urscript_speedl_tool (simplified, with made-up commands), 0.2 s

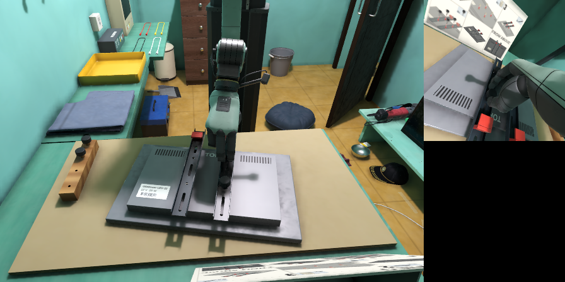R 40 487 564, 0 100 0, -22 0 -98, 18, tips 18 38 148, 31 75 149, 8 74 148, -14 50 68. Base. Camera 595, -1 62 78, 100 1 0

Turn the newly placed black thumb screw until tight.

speedl(in_tool([-0.002, 0.003, 0.000, 0.00, 0.01, 1.28]), a=5)
rq_move(249)
set_thumb([0.005, -0.006, 0.000])
set_index([0.000, 0.000, 0.000])
set_middle([0.001, 0.007, -0.001])
set_ring([0.000, 0.007, -0.006])
set_base([0.000, 0.000, 0.00])
